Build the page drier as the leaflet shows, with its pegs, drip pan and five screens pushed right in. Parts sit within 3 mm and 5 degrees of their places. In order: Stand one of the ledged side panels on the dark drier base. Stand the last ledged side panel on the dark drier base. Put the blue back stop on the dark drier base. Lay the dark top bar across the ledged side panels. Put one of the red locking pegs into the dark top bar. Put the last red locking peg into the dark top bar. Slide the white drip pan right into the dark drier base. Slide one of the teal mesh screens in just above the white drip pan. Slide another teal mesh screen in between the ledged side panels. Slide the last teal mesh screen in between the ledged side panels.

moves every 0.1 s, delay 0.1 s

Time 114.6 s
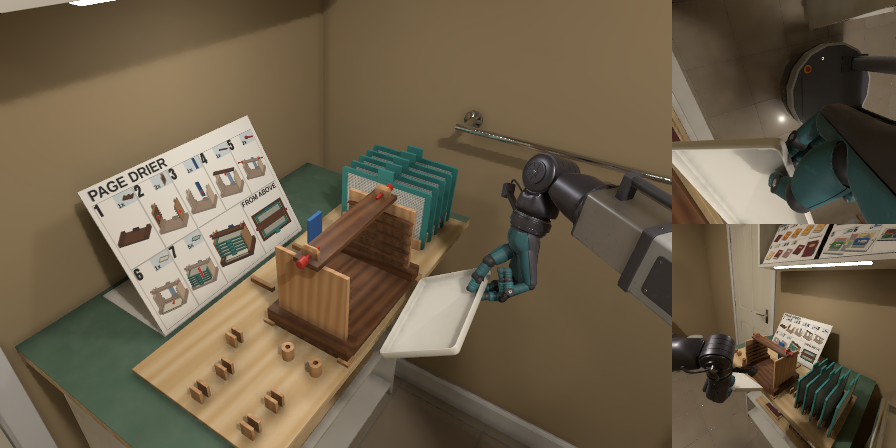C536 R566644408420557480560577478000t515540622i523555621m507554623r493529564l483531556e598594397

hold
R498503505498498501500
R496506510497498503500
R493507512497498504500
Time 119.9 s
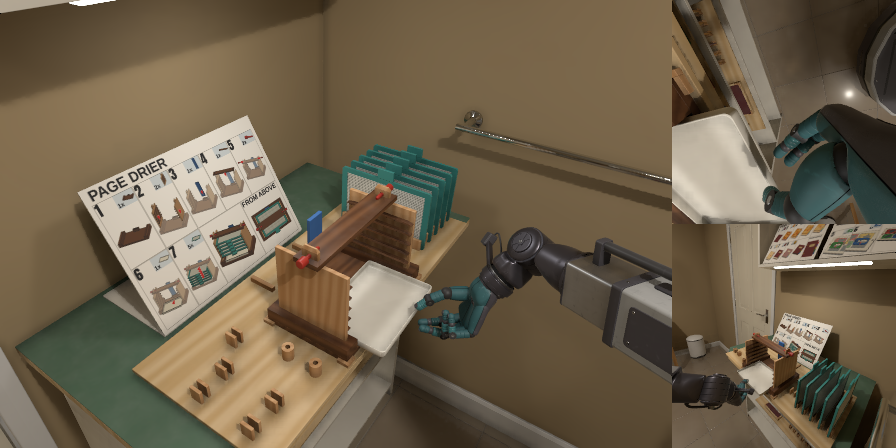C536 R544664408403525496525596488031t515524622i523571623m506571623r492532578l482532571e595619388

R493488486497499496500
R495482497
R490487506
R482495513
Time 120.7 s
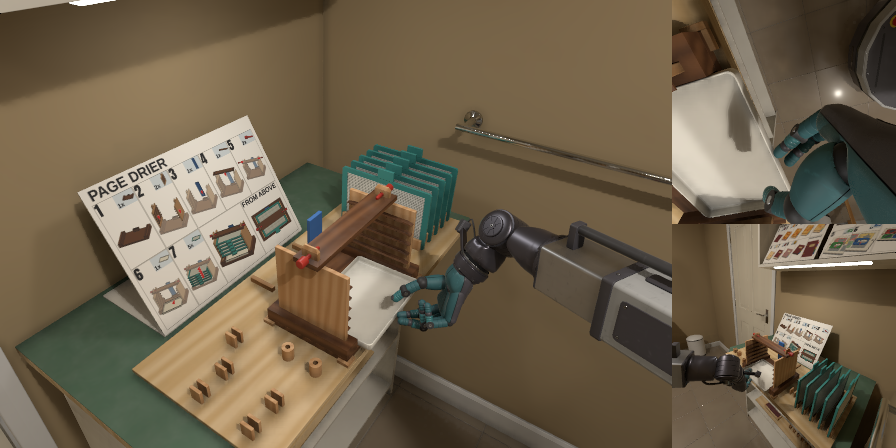C536 R533658411404529494529595486031t515524622i523571623m506571623r492532578l482532571e585614391

R485501511
R491501506
R496500503
hold
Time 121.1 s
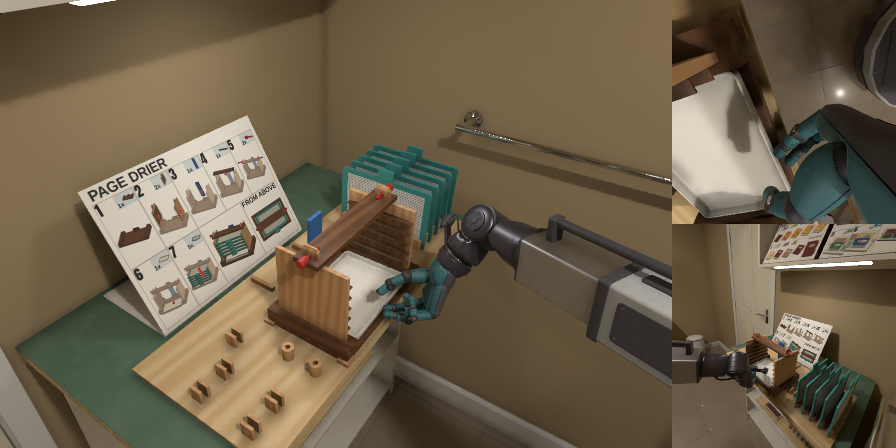C536 R527659415404528494529595486031t515524622i523571623m506571623r492532578l482532571e579614396

hold
hold
R513500492
R525498486501500499500t500501500i501498500m500498500
R527492499509498495500t501503499i500497499m500498499r500500499
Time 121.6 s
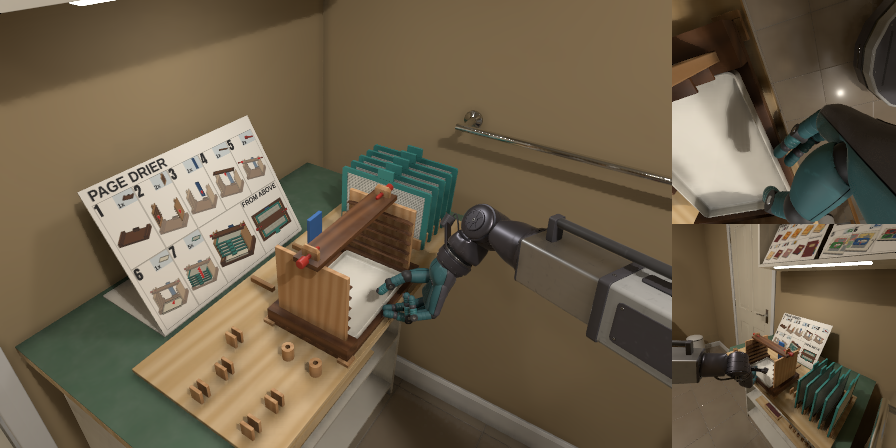C536 R529659414404528495529595486031t515524622i523571623m506571623r492532578l482532571e581614395

R522485520519495489500t501508498i500495499m500495498r500499496l501499497
R523476538524494485500t500502500i500498500m500498500r499500500l501500500
R526470547525495484500t500501500m500499500r500499500
R529466550526495484500t500497501i500503500m500501501r500500502l500501502
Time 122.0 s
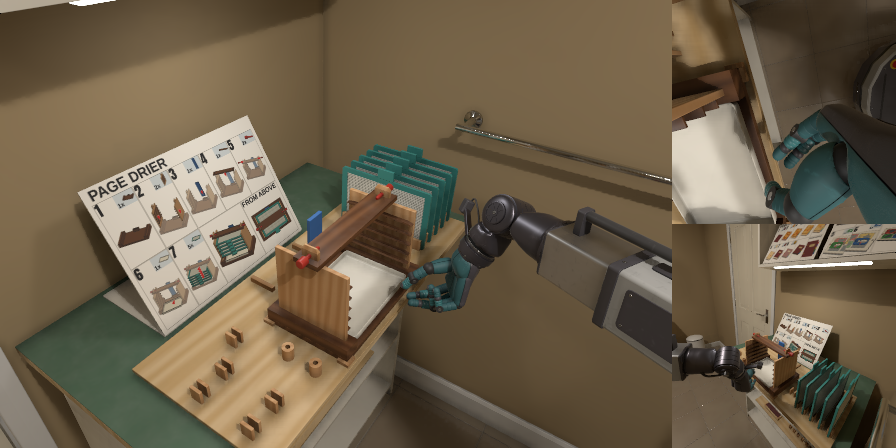C536 R541652422410544498543589513023t515529621i524567623m506567622r491531577l482532569e586602394

R529464548526495483500t500501501i500499500m500498500
R524460548528495482500t500500501i500499500m500500501
R515457549530494483500t500505499i500496500m500498499r500500497l501500498
R498457549530493484500t500502500i500500501m500498500r500500499l501500500
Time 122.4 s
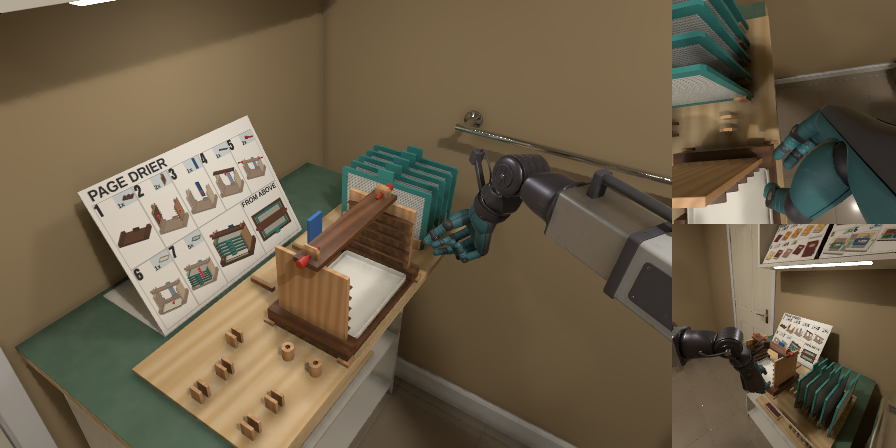C536 R553637442423563511560565547023t515528622i524567623m506567623r492531579l482533571e586589398

R483459550528493484500t500503500i500497500m500497500
R471466551526493485500t500503500i500499500m500499500
R465474552524493487500t500500501i500497499l500500501
R461486553523493488500t500502500i500498500m500499500
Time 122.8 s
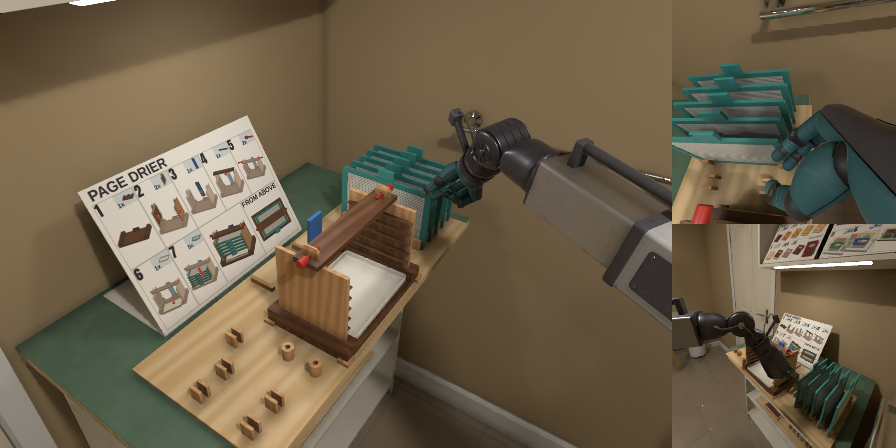C536 R548623460434570526563533570018t515532622i524565623m506564623r492531578l482532570e577584403

R461496552522493488500t500506498i499496499m500496499r500499497l501500499
R467507539520493489500t500501499i500501500m500501500r499500500l500500501
R475512525516494490500t500498500i500501500m500500501
R485509512510496494500r500500501
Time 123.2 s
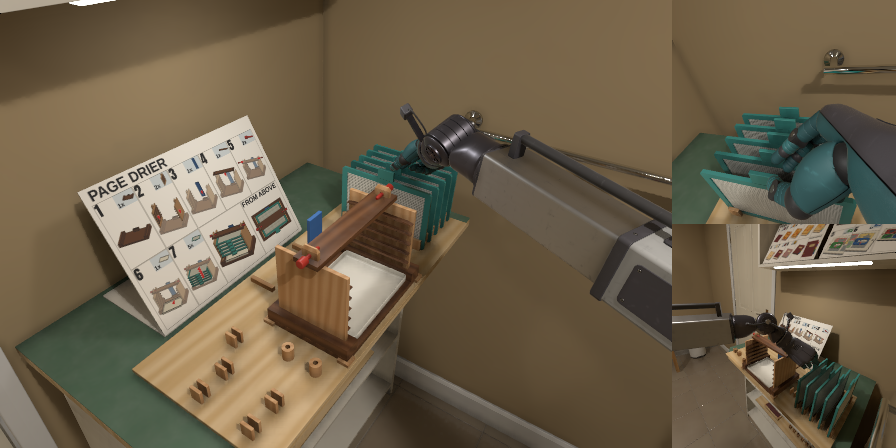C536 R534620480443571541558500581011t515536621i523562622m506562622r491531577l482532570e562589414

hold
hold
R500500500
R500502501
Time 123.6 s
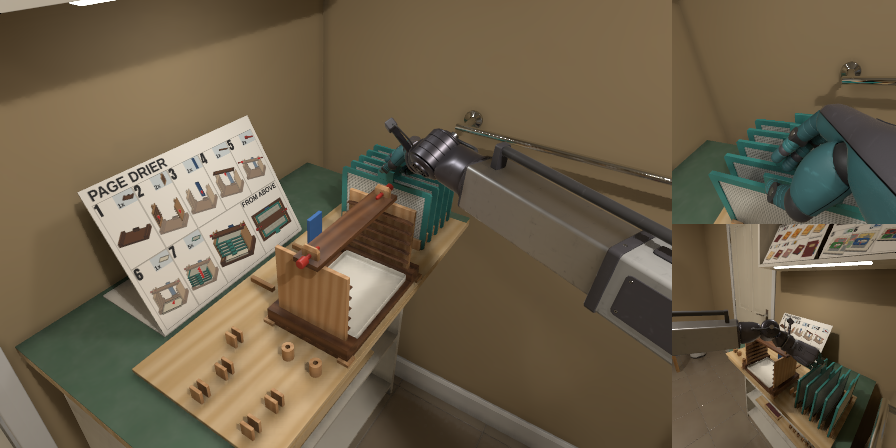C536 R530622483445571545555490583017t515532622i524564623m506563623r491531579l481532571e559593415

R500513501
R501523502
R501520501
hold
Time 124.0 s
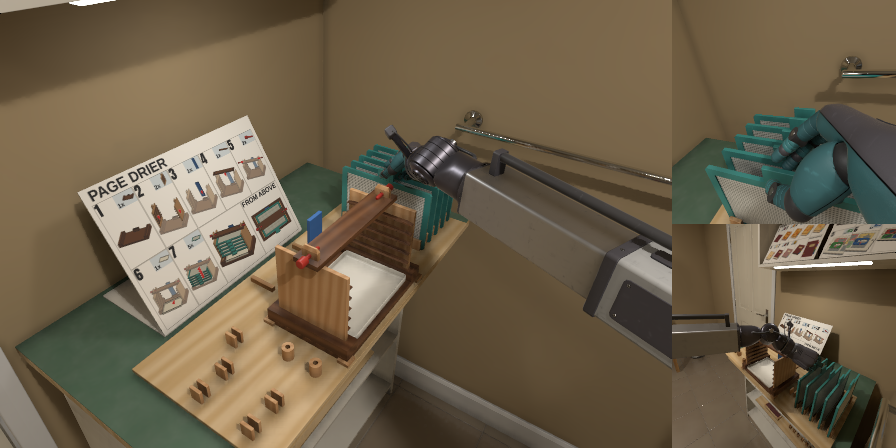C536 R531629483445570545555490583017t515532622i524564623m506563623r491531579l481532571e559599415

hold
Rt500501500m500497499
Rt500505501i500496500m500494500
hold
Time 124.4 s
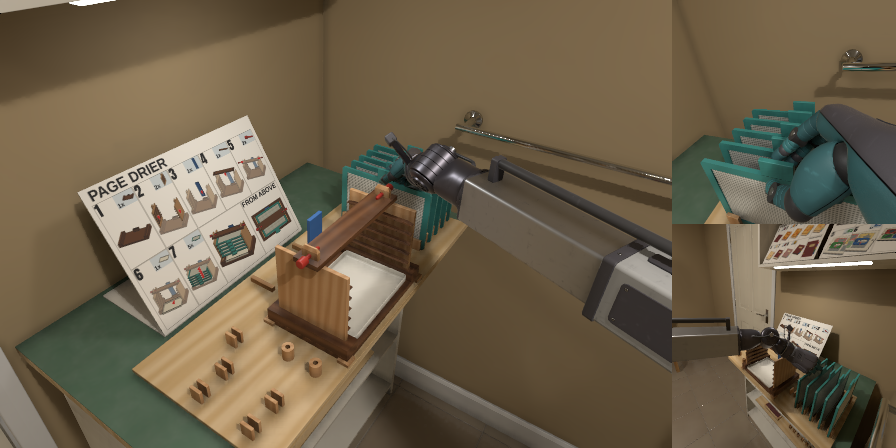C536 R531629483445570545555490583016t515532622i524564623m506563623r491531579l481532571e559599415

Rt500505500m500495500
Rt500505500i500497500m500494500
Rt500505500i500496499m500494500
Rt500501500i500496499m500499500
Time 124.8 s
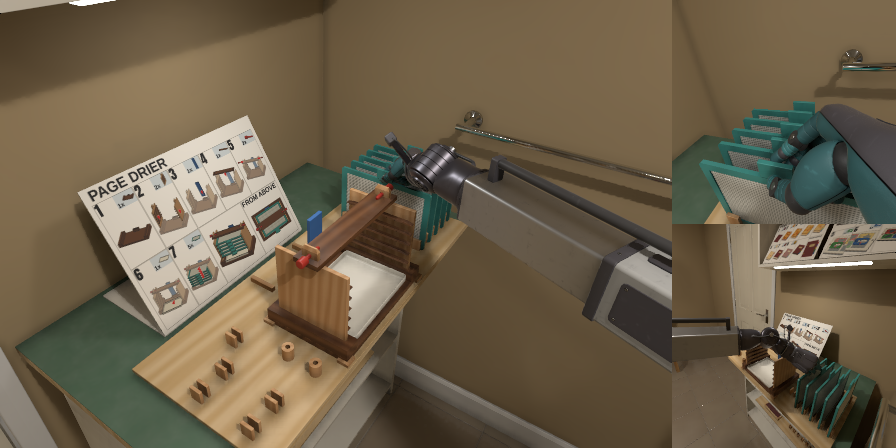C536 R531629483445570545555490583005t515537623i524559622m506556624r491531579l481532571e559599415

Rt500500499i500496499
hold
Rt500509497i499500500m500494498r500500499l501500499
Rt502518493i499496499m499490496r500499496l501500497
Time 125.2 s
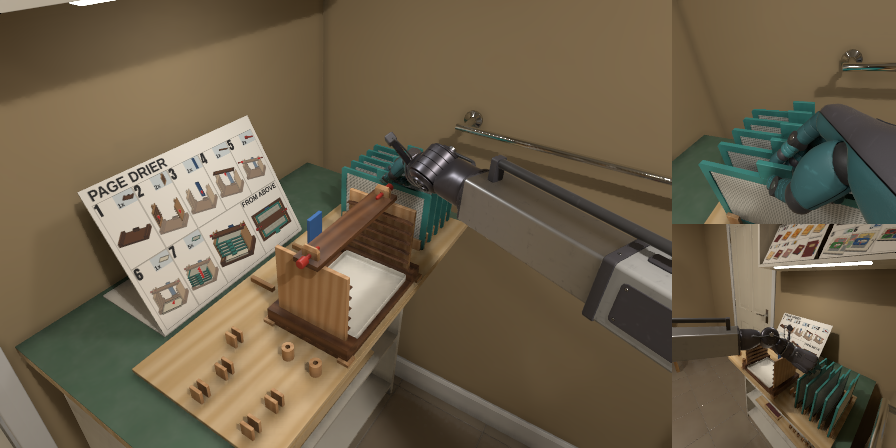C536 R531629483445570545555490583004t515536622i524556621m506555623r491531579l481532571e559599415

Rt503526489i498492498m499486494l502499496
Rt503525488i498490496m498485492r500499496l502499496
R499498500r500499496l502500496
R499486500m495485492r500499496l502500496
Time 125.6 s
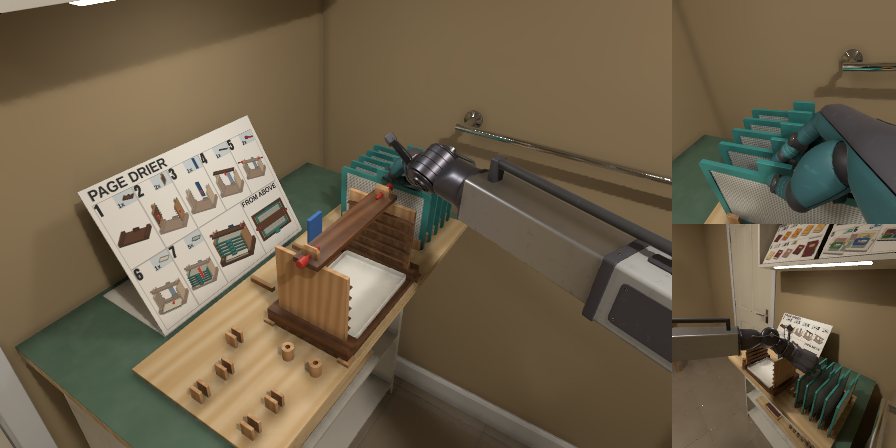C536 R531629483445570545555490583001t516539622i523556621m509554624r492530575l483531567e559599415

R499473499r500499496l501499496
R497461496502500501500m496484492r500499496l501499496
R496455493504501502500
R496445489507500502500r500499496l500500497
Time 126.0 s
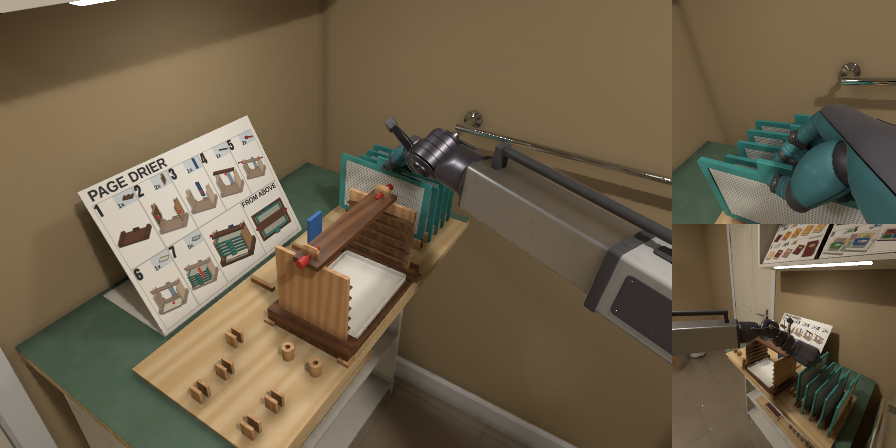C536 R530620482445570546555489583000t516539622i523556621m509554624r492529571l484530562e559592414

R497438486511498502500m500486493r500499496
R501435482515495501500
R505438479519492501500t501524489i499489497m501487493r500500496l500501498
R513447474523488500500
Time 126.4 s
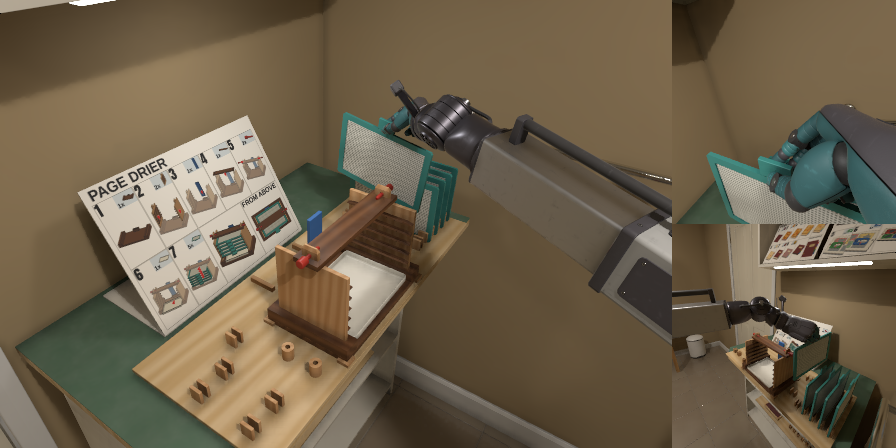C536 R529595477442561554553479582000t517539622i523557621m507553624r492528568l483530559e560577406

R521459470526484499500
R530481466527481500500
R537502463527479502500t500524488i498491497r500501498
R543516461527478503500
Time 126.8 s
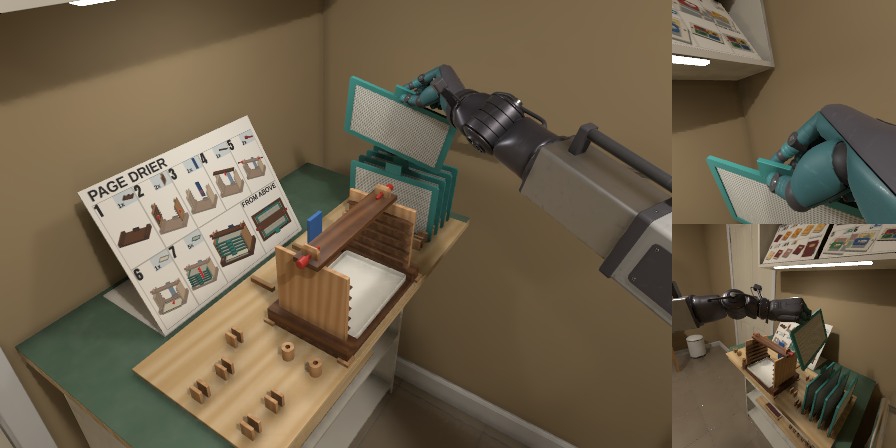C536 R539577463428540558533447578000t516539622i524556621m504552623r492528565l483531557e584581391

R545520460528479504500
R545518461529481505500
R542517460529482505500
R539520456528482506500
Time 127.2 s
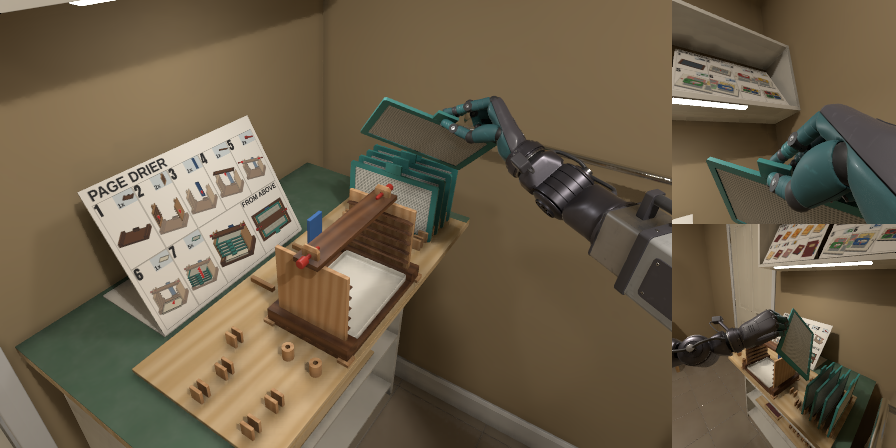C536 R554582448414518548518423561000t516539622i524556621m504552623r492529564l483531556e603597386

R536525452528482507500
R532530449525482507500
R527535449521482507500t499524488m501487492r500500498
R520542450517483506500
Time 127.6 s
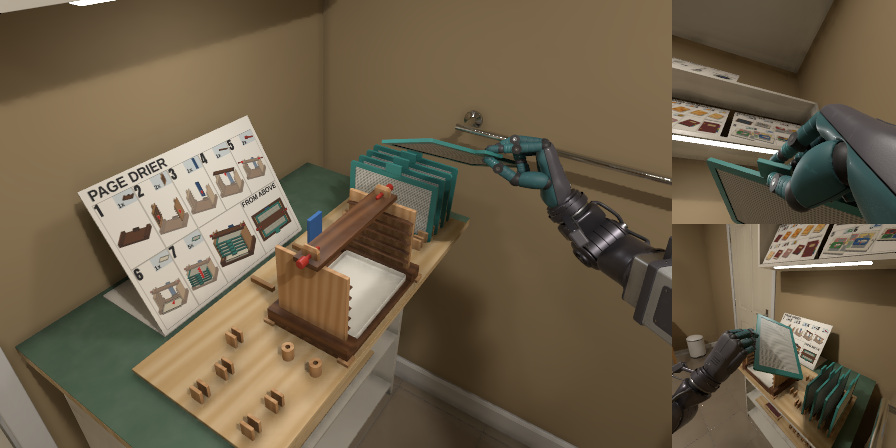C536 R569591427404495529514406532000t516539622i524556621m503552623r492529564l483531556e619616384

R514547453515484504500
R506553458512486501500m497488494
R499558462510488499500
R492561467508490497500
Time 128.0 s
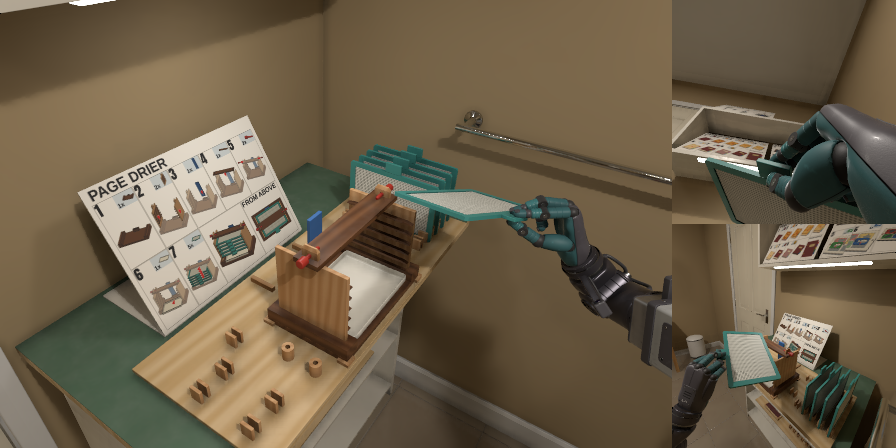C536 R575612405401485505515402513000t516539622i524555621m509553623r492529564l483531556e624640379

R488562470506491496500
R484562473506493495500
R481561475506494495500
R480552481506495496500
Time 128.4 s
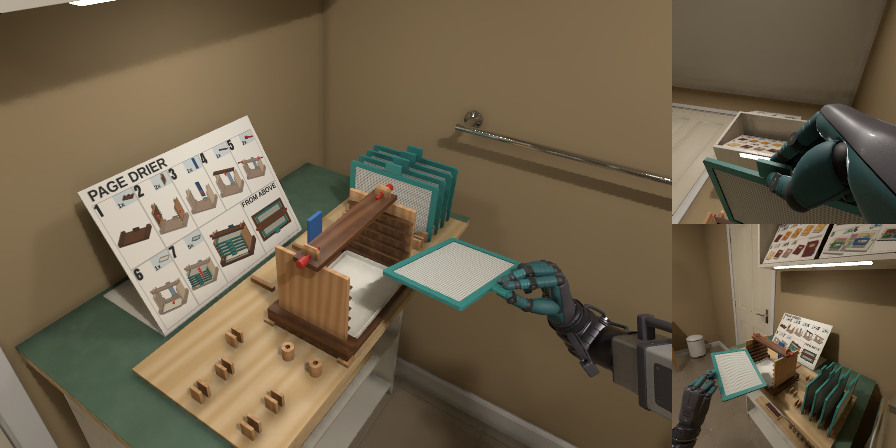C536 R571634393401489495511401506001t516539622i524555621m509553623r492529564l483531556e622654377

R482540487505496497500
R489523493
hold
R499501500501499499500t498524489m496487493
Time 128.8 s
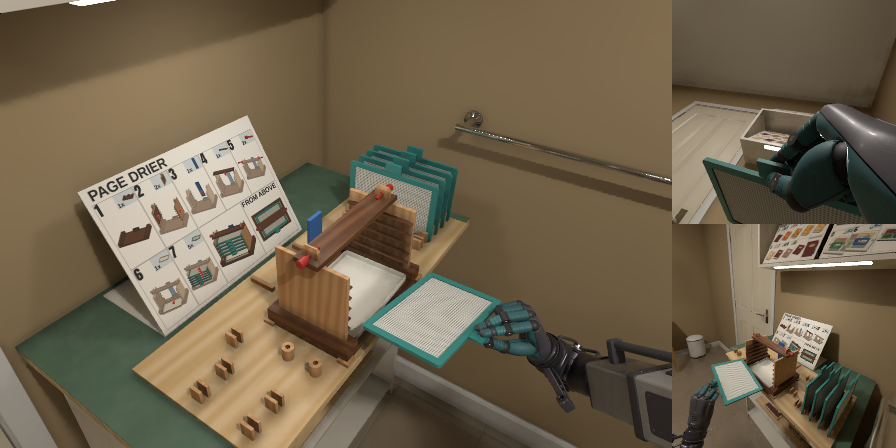C536 R564651387401493490507400500001t516539622i524555621m509553623r492529564l483531556e617667376

hold
hold
hold
hold
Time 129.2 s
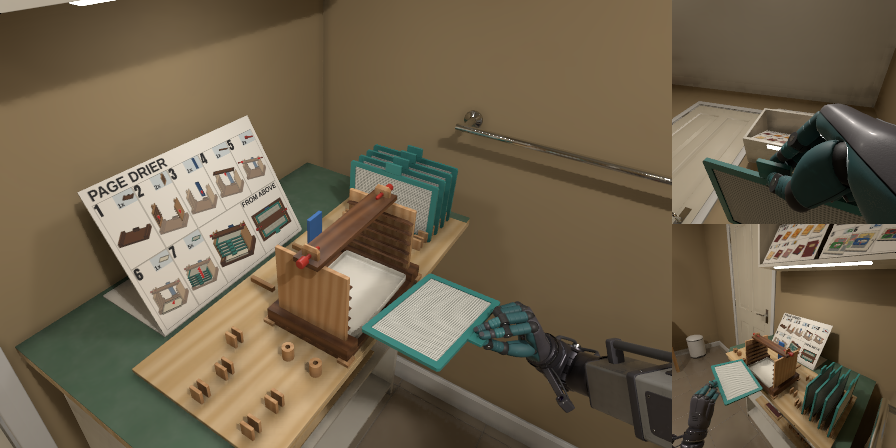C536 R564651387401494489506400499001t516539623i524555621m509553623r492529564l483531556e617667377

R499501501
hold
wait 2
R498501504503500499500
R496501507505500498500
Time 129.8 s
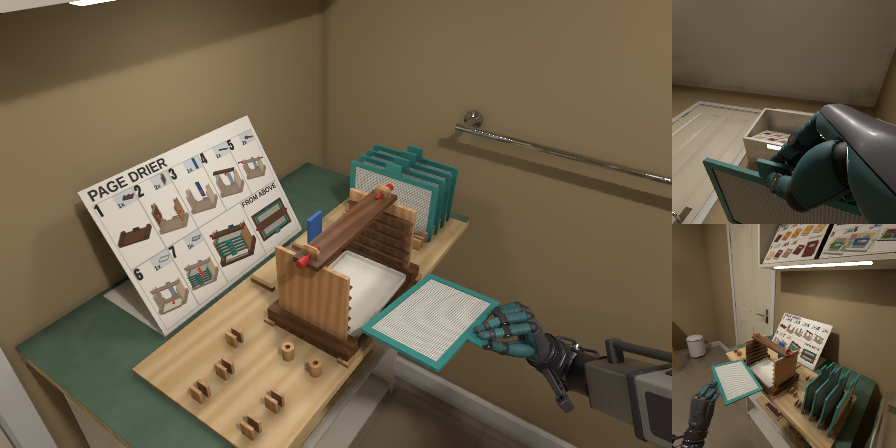C536 R564651387401494489506400499001t516539623i524555621m509553623r492529564l483531556e617667377

R496501509506499497500i498492497m496486492
R495501509506499497500
R493501508504500498500
R490501508
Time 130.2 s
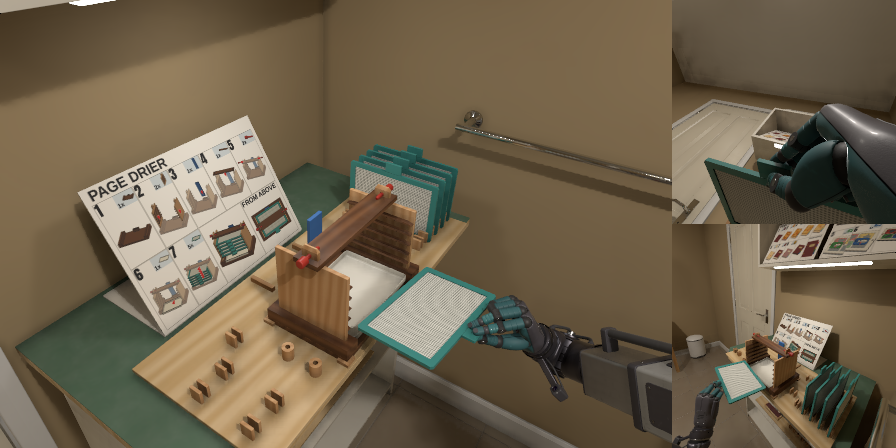C536 R562652390401499488503400491001t516539623i523556621m508553623r492529564l483531556e616665382

R488500508
R488500508
R493500505
hold
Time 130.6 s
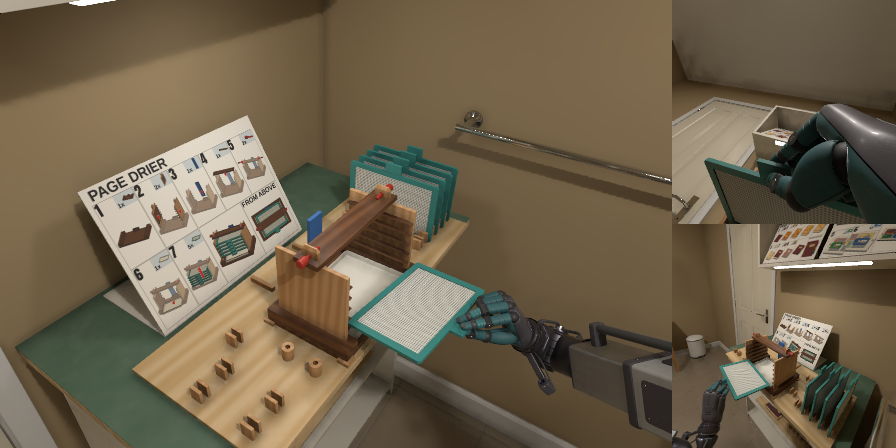C536 R558652393401499488502401490001t516539623i523556621m508553623r492529564l483531556e612666386

hold
R498500500501500500500
R497500500501499500500
R496500499500498499500
R496501499500498499500
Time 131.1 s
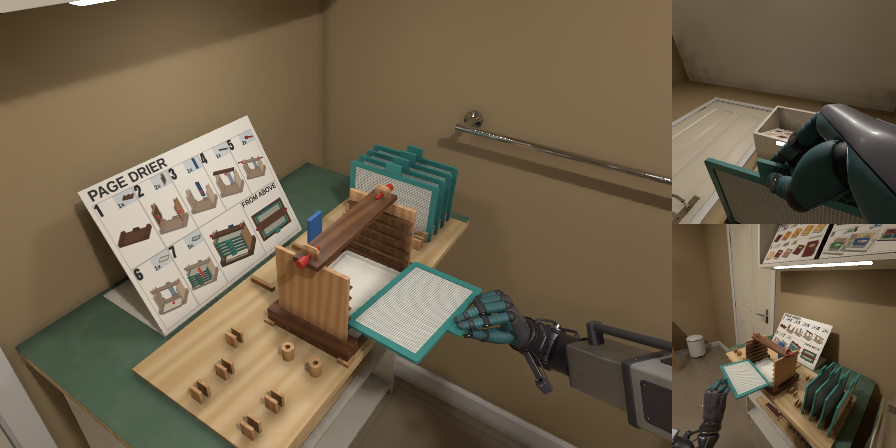C536 R557652393401500487502401490001t516539623i523556621m508553623r492529564l483531556e612665386

R497501503500498500500
R498500507500497500500
R498500508500496500500
R498500508500496500500
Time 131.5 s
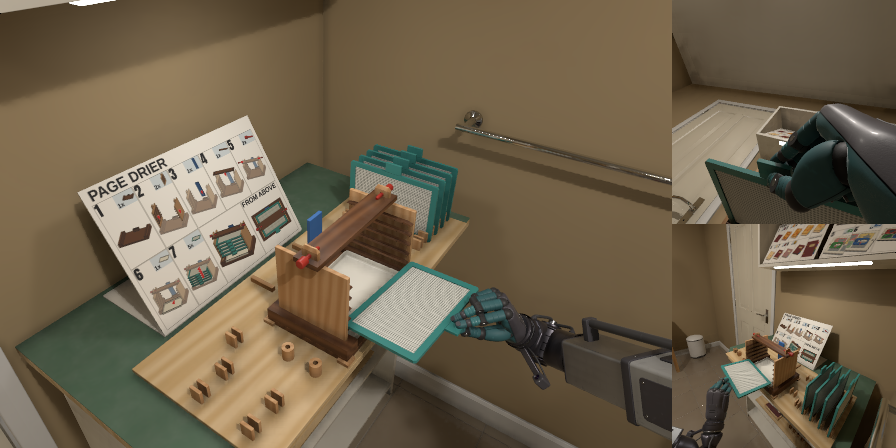C536 R556652394402500483502401490001t516539623i523556621m508553623r492529564l483531556e610666390

R498500508500496500500
R497500509500496500500
R496500508
R496501507
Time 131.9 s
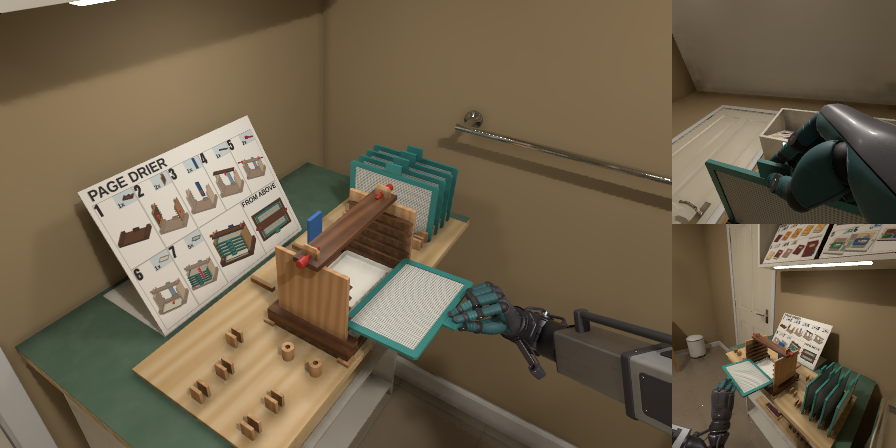C536 R555652397403500478502401490001t516539623i523555621m508553623r492529564l483531556e609666394

R495500506500499500500
R495500506
R497500504
hold
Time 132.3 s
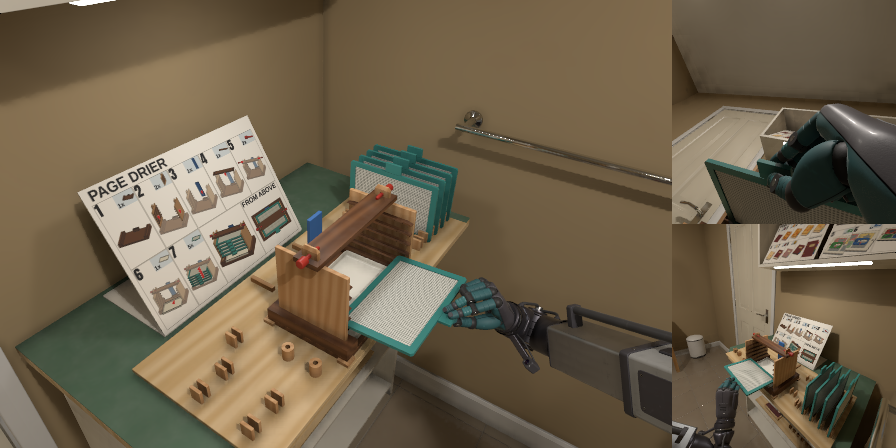C536 R554652399403500477502401490001t516538623i523555621m508553623r492529564l483531556e607666397

R500500501
hold
R498500502
R489501508
R480501514500499501500
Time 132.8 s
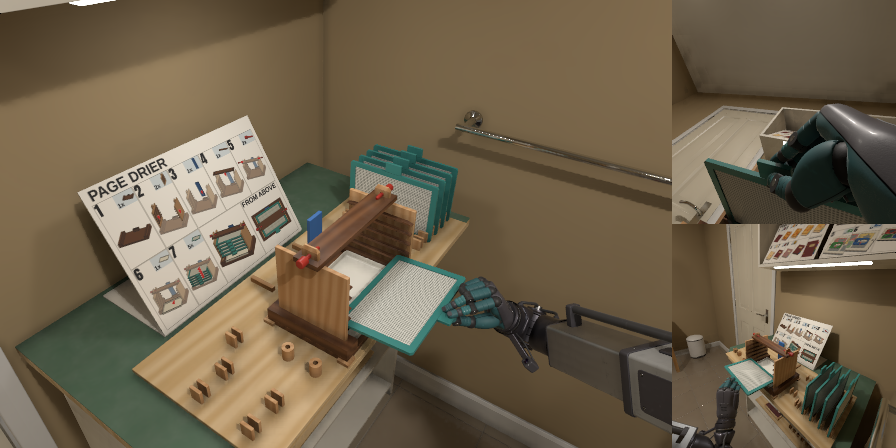C536 R552652401403500477502401490001t516538623i523555621m508553623r492529564l483531556e606666398

R475501518
R474501519501500501500
R475502518
R476503517
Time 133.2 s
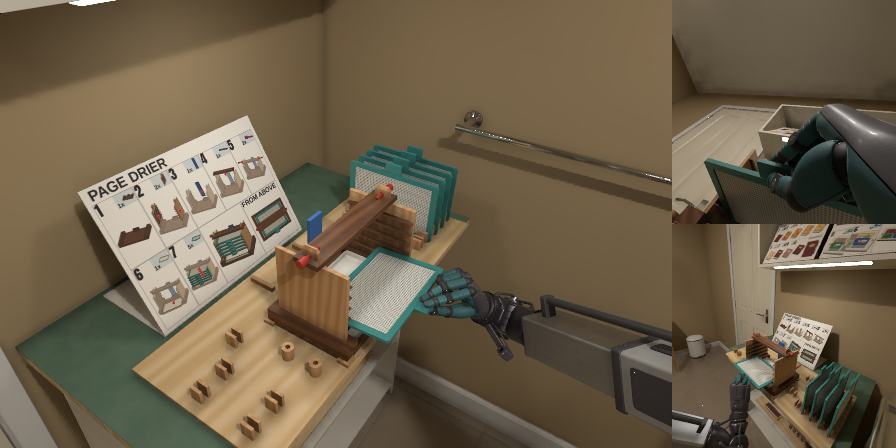C536 R543652407403499476504401489001t516538623i523555621m508553623r492529564l483531556e599667405

R478506516i499493498m497485492
R481508513t499518492i499494498m497489494
R488507508t500506498i500498499m499496498r500500499
Rt501500500i500501500m501500500r500500501
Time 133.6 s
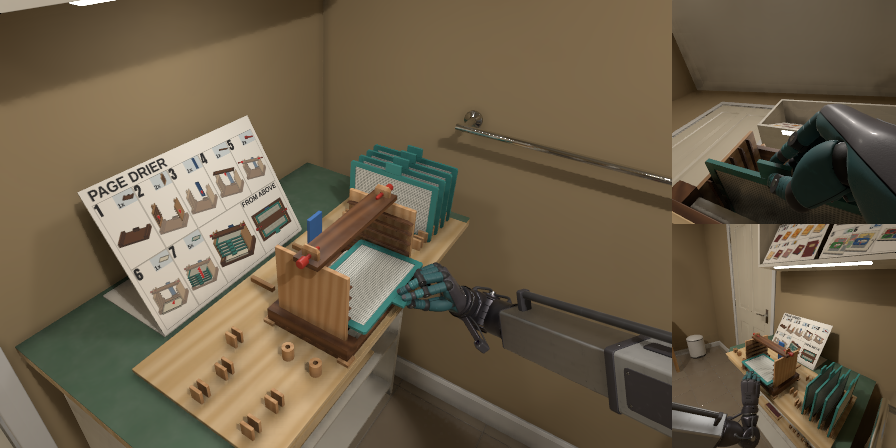C536 R535655413403499476504401489001t515538622i523555621m505553623r492529564l483531556e590670411

Rt501500500m503501500r499500500
Rt501500500i500501501r500500499
Rt500500499i500501500m501501499r500500499
Rt500497499i500503500m501503499
Rt499494499i500507501m500509499r500500503l500499504
